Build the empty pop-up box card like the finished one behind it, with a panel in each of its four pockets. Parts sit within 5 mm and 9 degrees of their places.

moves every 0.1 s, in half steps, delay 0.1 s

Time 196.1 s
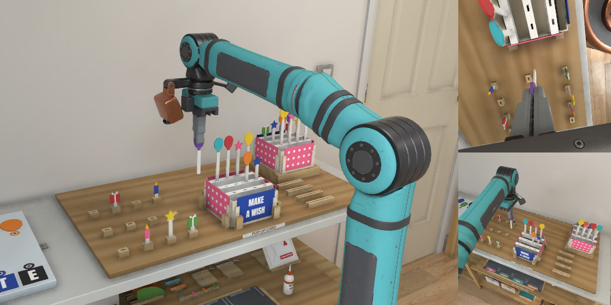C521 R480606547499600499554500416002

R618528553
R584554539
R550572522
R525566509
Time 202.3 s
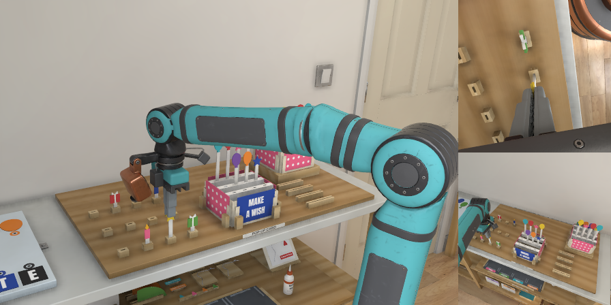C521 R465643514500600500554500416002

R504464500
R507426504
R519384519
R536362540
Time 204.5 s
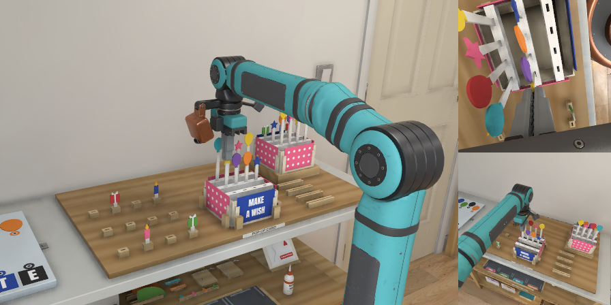C521 R499621554500600500553500415002

R499524497
R501524498
R501516498
R501508498
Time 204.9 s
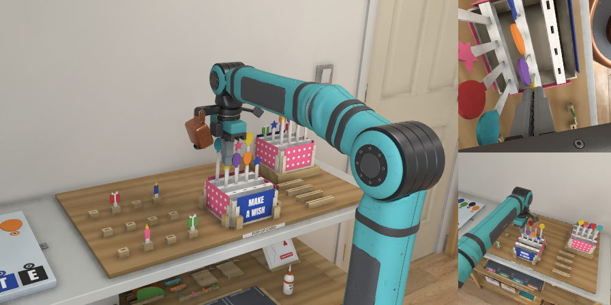C521 R499624554500600500553500415002

hold
hold
hold
hold
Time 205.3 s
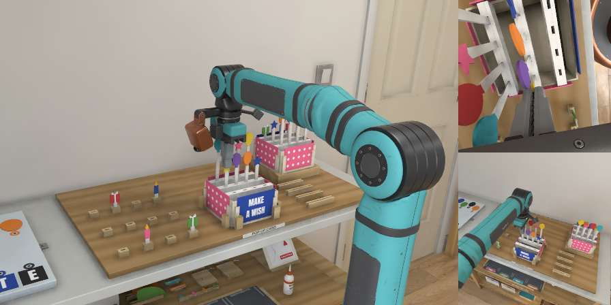C521 R499626554500600500553500415002

hold
hold
R501500498500500500514
hold
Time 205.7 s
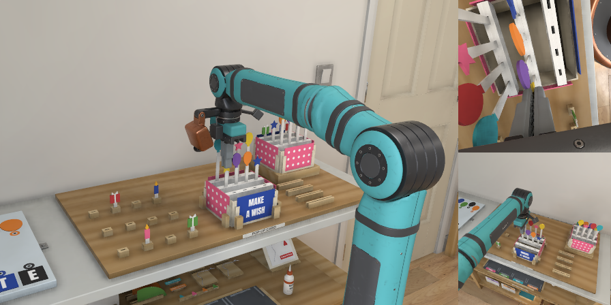C521 R499626554500600500553500415002

hold
hold
R500492496
R498470492
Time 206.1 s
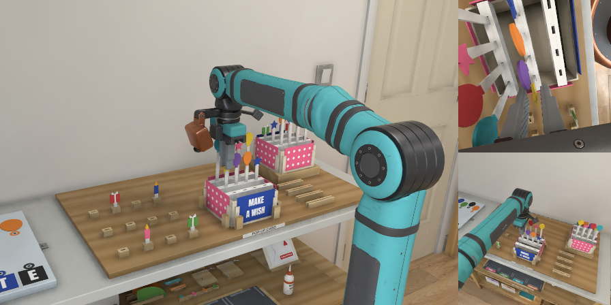C521 R499626554500600500553500415016

R492450486
R482450468
R470470450500500500503
R455514425
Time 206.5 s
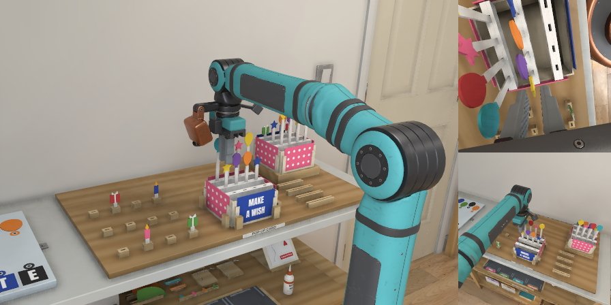C521 R498621553500600500553500415016

R445552407500500500505
R437582394
R433594389
R435602393
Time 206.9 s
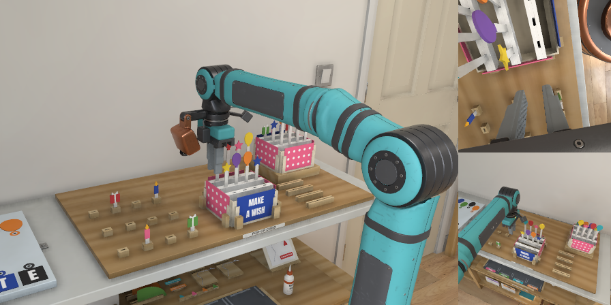C521 R491624542501600500553500415021

R441606402
R458600428
R474588455499498502503
R488558478
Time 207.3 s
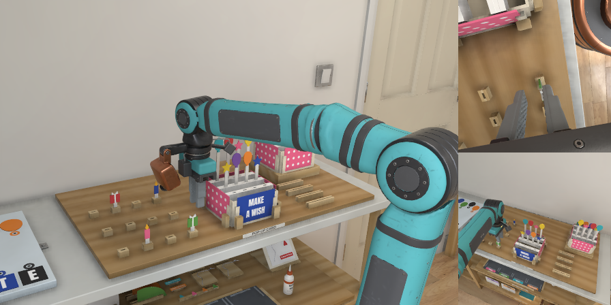C521 R481640526501600501553500415021

R496530491
hold
hold
hold
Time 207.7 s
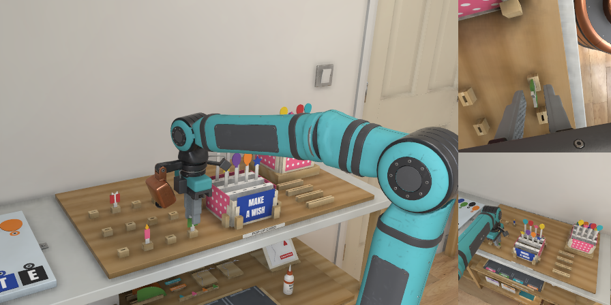C521 R478650522501600500554500416024

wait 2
R500498500499502502492
R500498500499502502476
hold
R502498501500500500500
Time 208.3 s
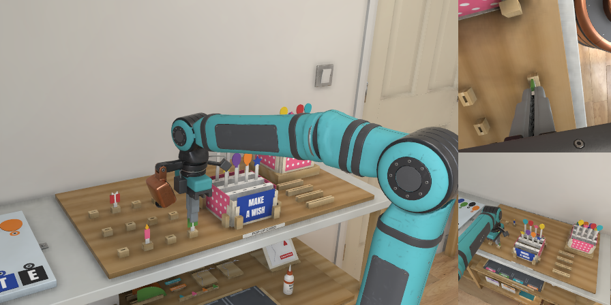C521 R478650522500600500553500415002

hold
R503492499
R503466499
R506434502
R520396513
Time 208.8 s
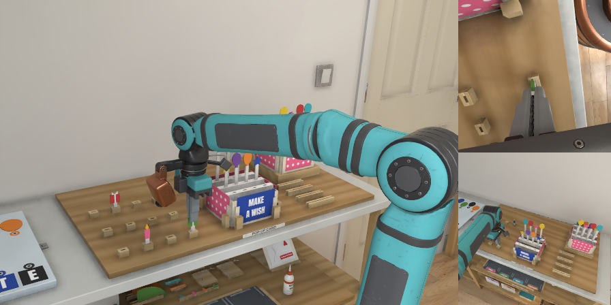C521 R478650522500600500553500415002

R540374527
R569378551
R596400570
R616438585
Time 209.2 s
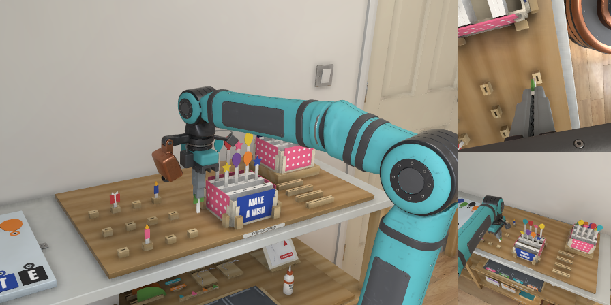C521 R483632526500600500553500415002

R629468596
R636492600
R637502601
R634506599
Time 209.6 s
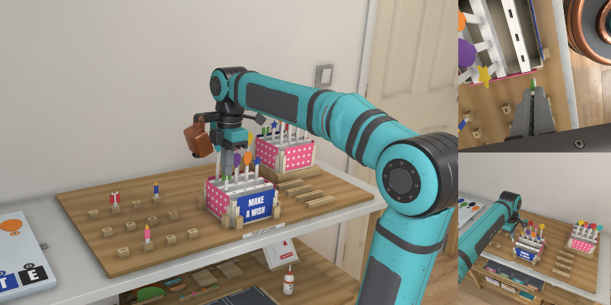C521 R502624540499600499553500415002

R627508592
R601514573
R572518550
R541516528
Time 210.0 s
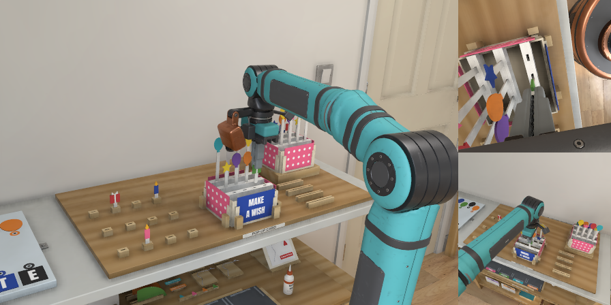C521 R521625555499600499553500415002

hold
hold
hold
hold
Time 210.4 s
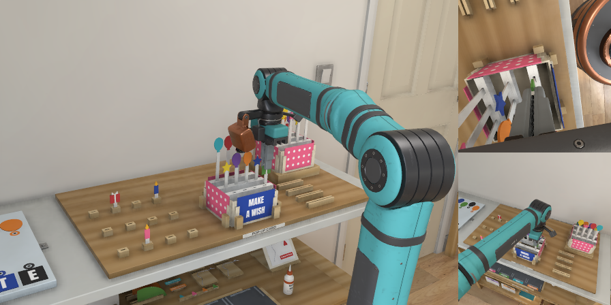C521 R526628559500600500553500415002

hold
hold
R500498496
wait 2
R499504497
R499512497
R499518497
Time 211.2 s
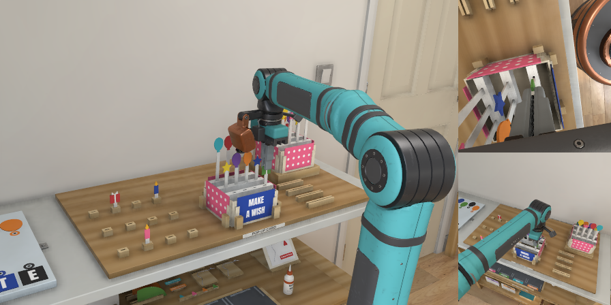C521 R526628558500600500553500415002

R499522497
R502522497
R501522498
R501516498
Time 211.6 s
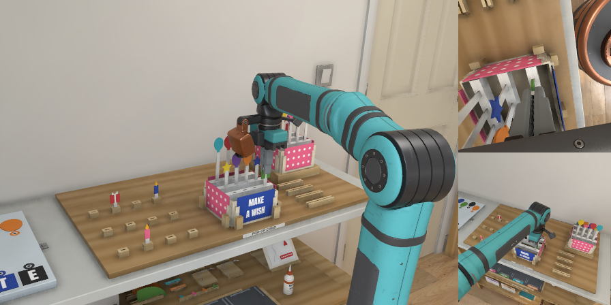C521 R526631558500600500553500415002

hold
hold
hold
R500498496500500500514
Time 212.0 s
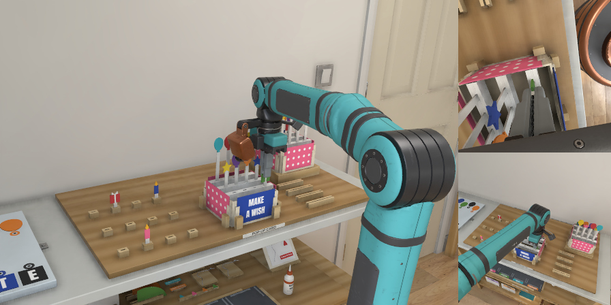C521 R526633559500600500553500415002

hold
hold
R501498498
R501492498
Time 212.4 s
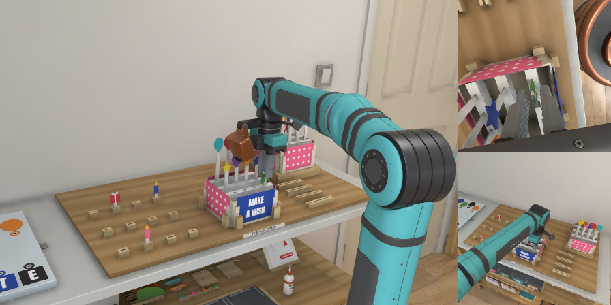C521 R526634558500600500553500415016

R498464496
R489432488
R466412471
R440416453500500500503
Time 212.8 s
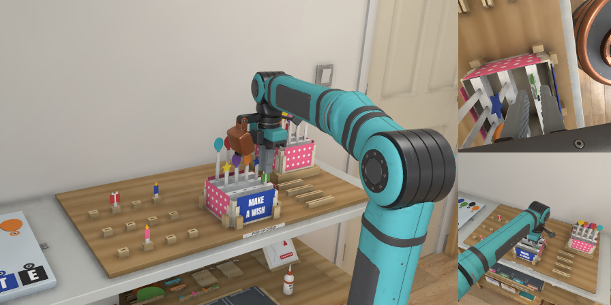C521 R525628558500600500553500415016

R406450431
R382488414
R366520401
R362538396
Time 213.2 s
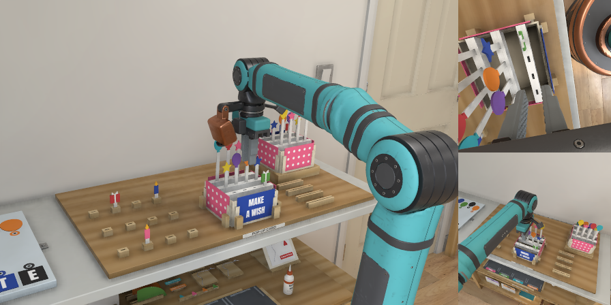C521 R511620548501600500553499415019

R360546395
R360550395501500503503
R360550395
R360550395
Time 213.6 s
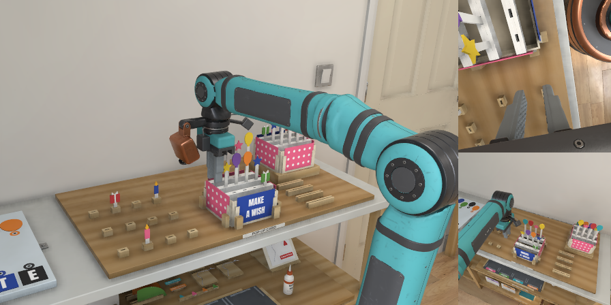C521 R489628532501600500553500415022

R360550395
R361552398
R368558402
R380566413499500502503
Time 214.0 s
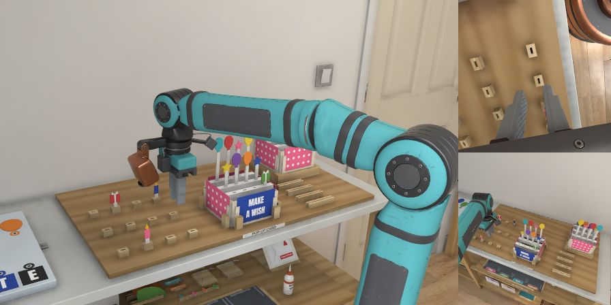C521 R467636516501600501553500415022

R411576435
R444578458
R475560480
hold
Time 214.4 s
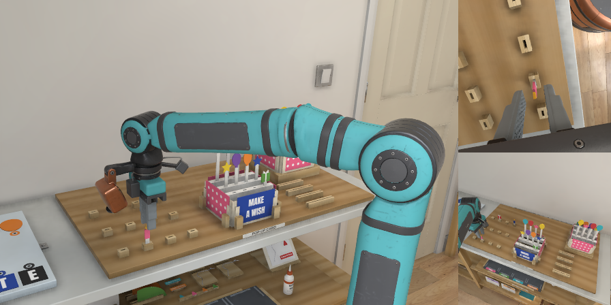C521 R452647505501600501553500415025

R499512497
hold
hold
hold
hold
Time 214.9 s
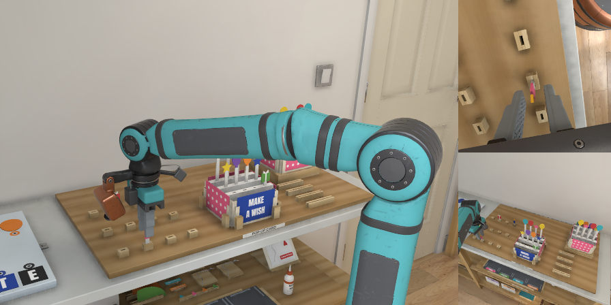C521 R452650505500600500553500415025

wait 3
R502498501
hold
hold
R503498502500500500492
R503496502500500500475
hold
hold
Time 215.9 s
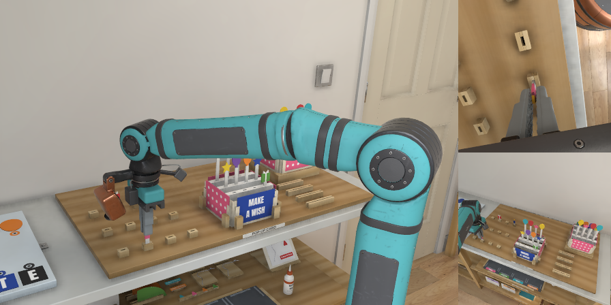C521 R452650505500600500553500415002

R503498499
R503492499
R504462500
R508424505
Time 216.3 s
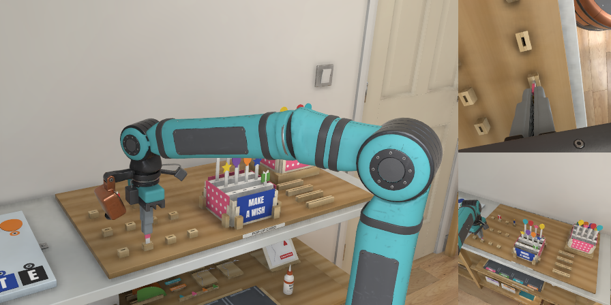C521 R452650505500600500553500415002

R527384517
R550366534
R586380559
R617410581
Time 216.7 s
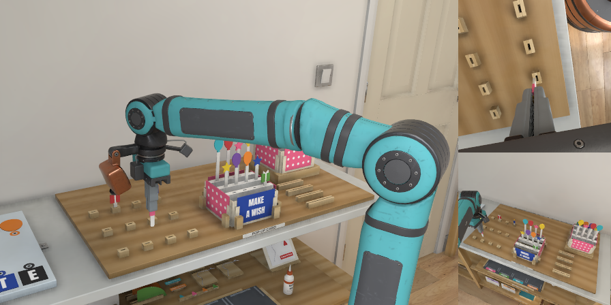C521 R455636508500600500553500415002

R637450598
R649478605
R654494609
R655500610
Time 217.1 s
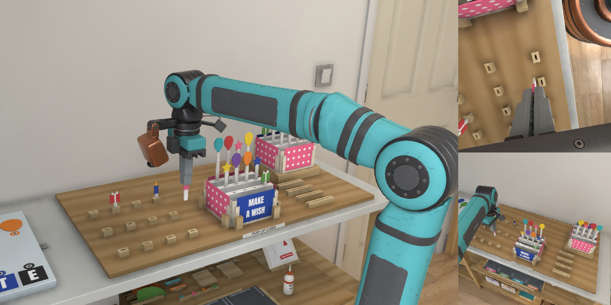C521 R477624524499600499553500415002

R655502610
R655502607
R651504605501500498500
R641504598
